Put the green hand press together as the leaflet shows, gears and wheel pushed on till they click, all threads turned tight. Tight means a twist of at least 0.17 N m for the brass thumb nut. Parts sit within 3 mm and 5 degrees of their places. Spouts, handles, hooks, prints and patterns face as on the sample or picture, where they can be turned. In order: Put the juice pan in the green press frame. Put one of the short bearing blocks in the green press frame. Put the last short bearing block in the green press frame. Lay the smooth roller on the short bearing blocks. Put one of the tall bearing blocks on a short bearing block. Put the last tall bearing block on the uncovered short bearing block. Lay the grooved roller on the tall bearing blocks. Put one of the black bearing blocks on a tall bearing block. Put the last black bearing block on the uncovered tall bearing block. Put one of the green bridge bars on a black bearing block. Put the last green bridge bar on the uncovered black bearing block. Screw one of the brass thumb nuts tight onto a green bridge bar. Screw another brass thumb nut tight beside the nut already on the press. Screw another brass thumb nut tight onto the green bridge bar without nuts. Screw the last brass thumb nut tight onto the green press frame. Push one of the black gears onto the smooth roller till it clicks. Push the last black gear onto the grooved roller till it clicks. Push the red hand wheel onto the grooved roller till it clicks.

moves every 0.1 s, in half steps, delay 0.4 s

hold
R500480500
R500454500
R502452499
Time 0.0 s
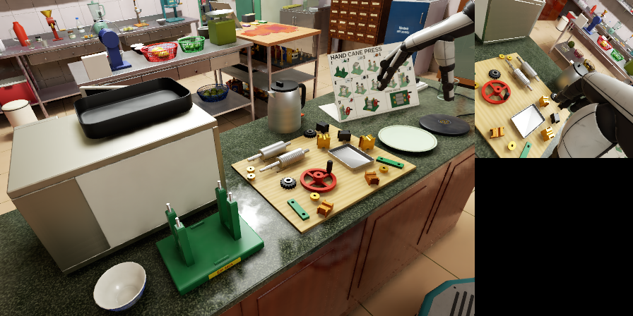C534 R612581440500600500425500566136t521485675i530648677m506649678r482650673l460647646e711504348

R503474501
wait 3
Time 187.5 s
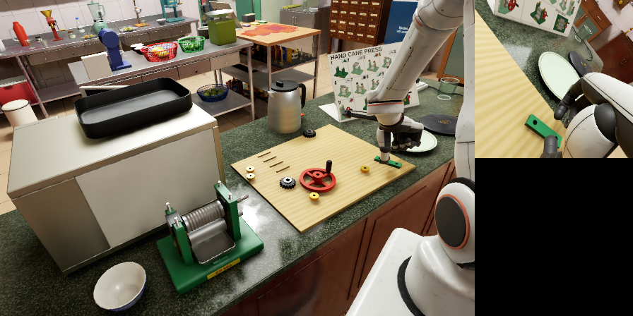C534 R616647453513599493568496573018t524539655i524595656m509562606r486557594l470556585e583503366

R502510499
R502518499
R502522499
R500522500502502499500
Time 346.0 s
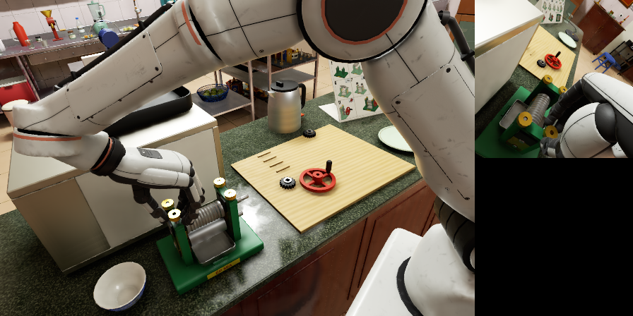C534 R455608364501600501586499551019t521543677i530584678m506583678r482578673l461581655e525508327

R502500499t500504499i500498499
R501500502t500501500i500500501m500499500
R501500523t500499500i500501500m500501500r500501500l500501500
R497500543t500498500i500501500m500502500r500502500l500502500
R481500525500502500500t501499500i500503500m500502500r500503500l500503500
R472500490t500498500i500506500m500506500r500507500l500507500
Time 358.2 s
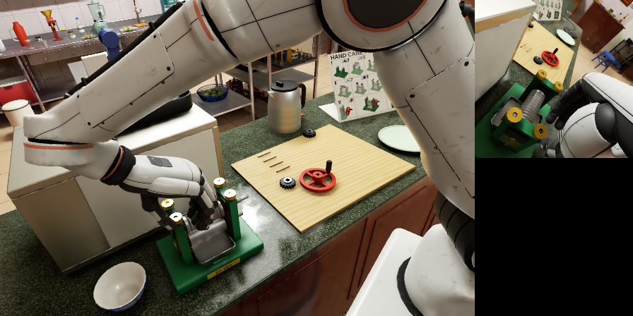C534 R459609361500600500586500551028t520541676i530590678m506591678r482591673l461594655e528506326

R488498465t499500500
R519498461t499499500m500499500
R530498451m500495499
R526498453m500494499
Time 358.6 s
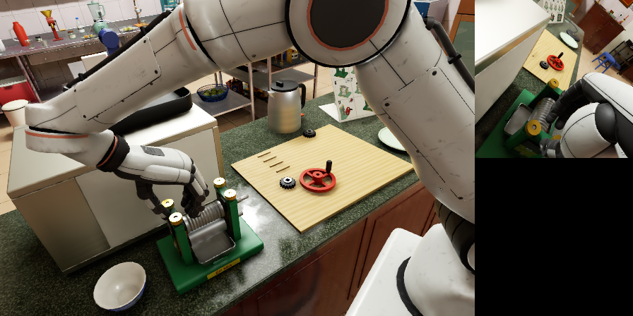C534 R454609369501600500586500550027t522543677i530591678m506591678r482591673l461594655e523511329

R534498479m500498500
R538498510i499494499m499500500
R514498532m500501500
R482498538i500499500m500501500
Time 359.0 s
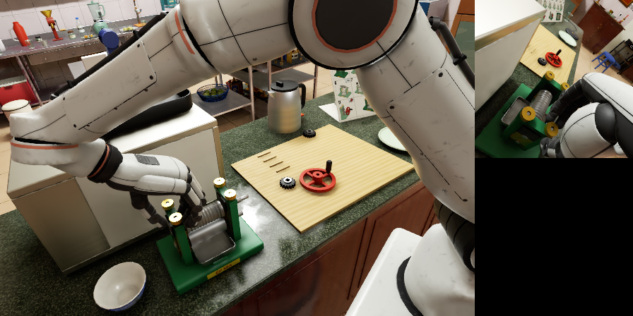C534 R454609361500600501586499551029t521542677i530594679m506592678r482591673l461594655e524509326

R474498547t502501500i500501500
R480500549t504503499
R477500523t504505499
R468498488
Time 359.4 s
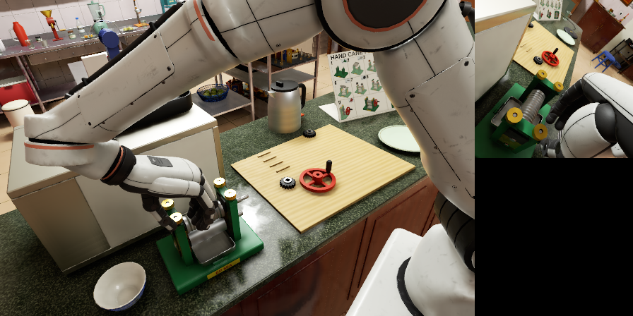C534 R459609361500600500586500551028t519541677i529590678m505590678r482591673l461594655e528506326

R489498466t500501500
R521498459t499500500
R530498451
R526498453m500495498
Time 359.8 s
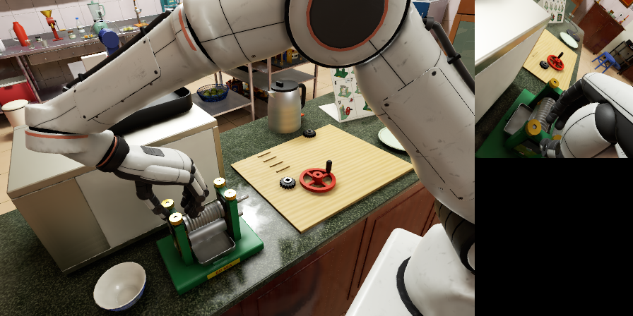C534 R454609369501600500586500550027t522542676i529591678m506591678r482591673l461594655e523511329

R534498479m500499499
R537498509i500494499
R514498532i500497500m500501501
R482498538i500499500
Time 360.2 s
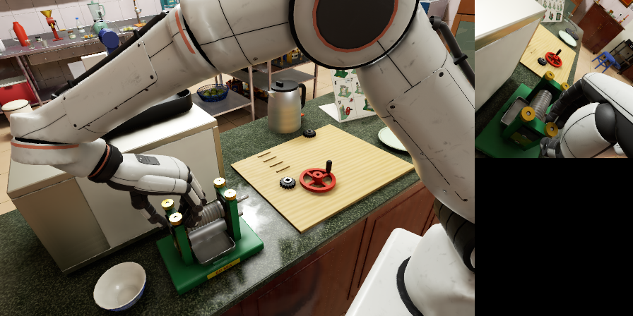C534 R454609361500600501586499551029t521543676i530594679m506592678r482591673l461594655e524509326

R474498547i500501500
R480500549t504503500
R476500526t504505500
R469498490
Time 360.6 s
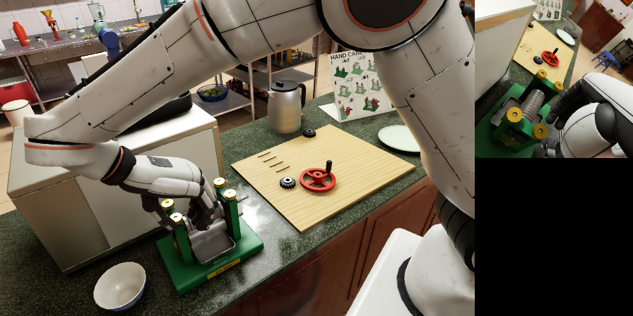C534 R459609361500600500586500551027t520542676i530590678m506591678r482591673l461594655e528506326

R489498466t500501500
R521498459t499499500
R530498451m500495498
R526498453m500494498
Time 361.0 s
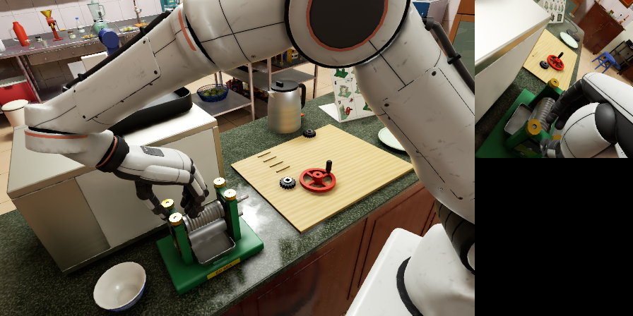C534 R453609369501600500586500550027t521542677i530591678m506591678r482591673l461594655e522511329

R534498479m500499500
R539498508499496498500i500493499
R523498523499484498500i500497500
R499498520498474501500i500499500
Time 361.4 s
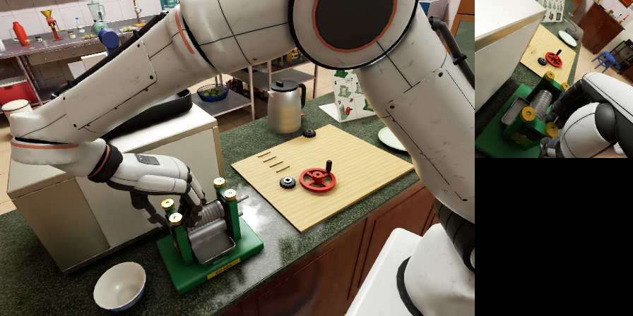C534 R454609361500600501586499551029t521543677i530594679m506591678r482591673l461594655e524509326

R492496510500480500500i500501500
hold
Rt502501500
Rt503501500
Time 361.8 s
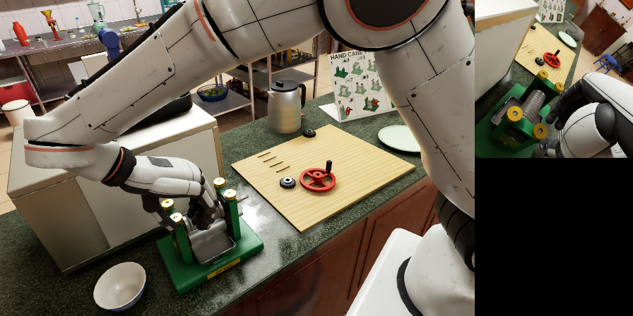C534 R460609360501600500583499555027t521542677i530590678m506590678r482591673l461594655e529505325

R501498502500498500500
R493498507500486500500t504502499
R485500510500472500500
R484498508498464501500
